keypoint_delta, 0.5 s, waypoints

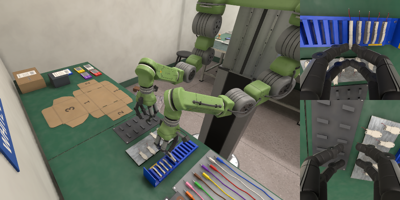R -6 535 600, 0 100 -1, 84 0 -55, 22, tips 19 -19 146, 18 19 147, -18 19 147, -18 -19 146. L 79 577 440, -8 99 -7, -74 -10 -66, 1, tips 18 9 146, 18 -8 146, -18 -5 145, -18 6 145. Base. Camera 636, 1 59 81, 100 -2 0

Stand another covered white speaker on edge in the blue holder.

R500501500503500497496500502t500501500i500499499m500500499r500500500 L500514501503501502496500496t500490496i500516493m500513493r500486493 B500500500
